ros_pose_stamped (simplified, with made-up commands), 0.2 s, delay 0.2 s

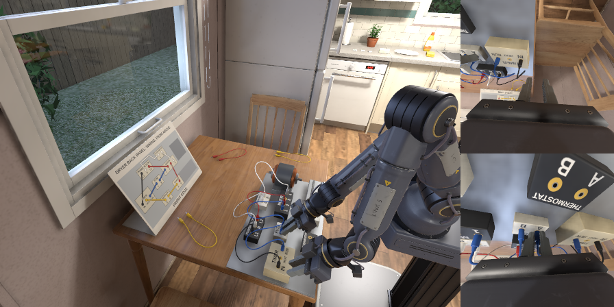R 449 205 49, 57 24 -79, -40 91 -1, 11. L 394 414 142, 60 -1 -80, 0 100 -1, 22. Base. Camera 415 902 837, 28 -78 -56, -94 -35 2
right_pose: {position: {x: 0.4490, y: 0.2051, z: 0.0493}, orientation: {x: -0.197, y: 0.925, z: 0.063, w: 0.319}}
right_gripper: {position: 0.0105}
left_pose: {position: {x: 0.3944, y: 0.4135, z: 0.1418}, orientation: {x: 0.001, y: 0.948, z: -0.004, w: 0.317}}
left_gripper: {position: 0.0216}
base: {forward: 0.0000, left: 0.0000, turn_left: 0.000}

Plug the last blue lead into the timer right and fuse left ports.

right_pose: {position: {x: 0.4488, y: 0.2053, z: 0.0493}, orientation: {x: -0.198, y: 0.926, z: 0.062, w: 0.314}}
right_gripper: {position: 0.0215}
left_pose: {position: {x: 0.3941, y: 0.4132, z: 0.1425}, orientation: {x: 0.001, y: 0.948, z: -0.004, w: 0.317}}
base: {forward: 0.0001, left: 0.0000, turn_left: 0.000}
